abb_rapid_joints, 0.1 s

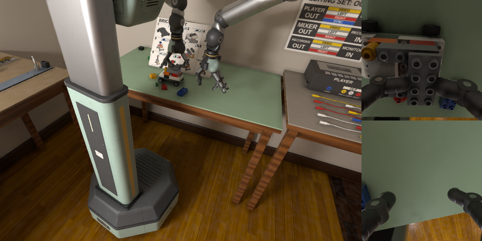R joints 84 51 -125 124 -58 -25 -111, 342 -244 815, 0 0 -100, -1 -100 0, 60, tips 0 -39 145, 23 99 132, 0 38 146, -23 103 129. L joints 81 6 -111 103 -67 -15 -74, 382 -36 836, 2 -5 -100, 19 -98 6, 25, tips 0 23 129, 23 -78 145, 0 -20 130, -23 -87 142. Torso joints 797. Base. Camera -510 -574 1299, 68 37 -63, 52 -85 7
T_ROB_R: MoveAbsJ [84.1,50.6,-124.7,124.2,-57.7,-24.5,-111.5], vmax, fine, tool0;
T_ROB_R: g_MoveTo 59.5;
T_ROB_R: Set_thumb [0.0,-39.5,145.0];
T_ROB_R: Set_index [23.0,99.3,132.1];
T_ROB_R: Set_middle [0.0,37.7,146.4];
T_ROB_R: Set_ring [-23.0,102.6,129.2];
T_ROB_L: MoveAbsJ [81.0,6.0,-111.4,102.7,-67.0,-15.2,-73.9], vmax, fine, tool0;
T_ROB_L: g_MoveTo 25.2;
T_ROB_L: Set_thumb [0.0,22.8,128.6];
T_ROB_L: Set_index [23.0,-77.6,145.0];
T_ROB_L: Set_middle [0.0,-20.0,129.8];
T_ROB_L: Set_ring [-23.0,-86.7,141.6];
Set_torso [796.8];
Set_base [0.0,0.0,0.0];

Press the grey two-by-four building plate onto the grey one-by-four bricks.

T_ROB_R: g_MoveTo 59.8;
T_ROB_R: Set_thumb [0.0,-39.8,144.6];
T_ROB_R: Set_index [23.0,103.1,128.3];
T_ROB_R: Set_middle [0.0,37.8,146.3];
T_ROB_R: Set_ring [-23.0,101.7,129.6];
T_ROB_L: MoveAbsJ [80.6,6.0,-111.7,102.2,-66.6,-15.4,-74.3], vmax, fine, tool0;
T_ROB_L: g_MoveTo 10.5;
T_ROB_L: Set_thumb [0.0,12.8,122.6];
T_ROB_L: Set_index [23.0,-77.6,144.9];
T_ROB_L: Set_middle [0.0,-6.0,122.7];
T_ROB_L: Set_ring [-23.0,-88.2,140.0];
Set_base [0.1,-0.1,0.0];
